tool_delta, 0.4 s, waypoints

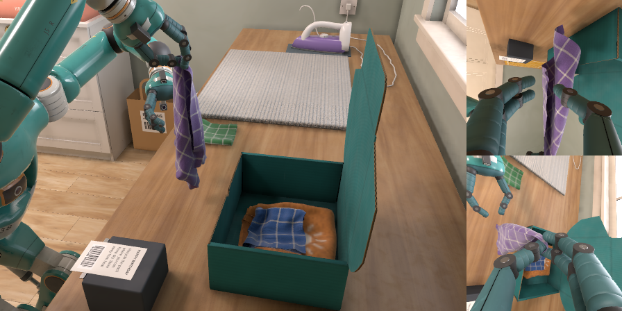R -100 251 754, 53 72 45, 79 -61 4, 0, tips 0 -4 145, 12 6 148, -12 -1 146. L -149 437 852, 23 41 -89, 97 0 25, 26, tips 0 22 145, 12 -21 147, -12 -21 147. Base. Camera 1382, 0 53 85, 100 0 0

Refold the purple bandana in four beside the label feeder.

R500500500t500531479i500473484m500478486 L500502550500500500499i500500500m500500500 B500500500
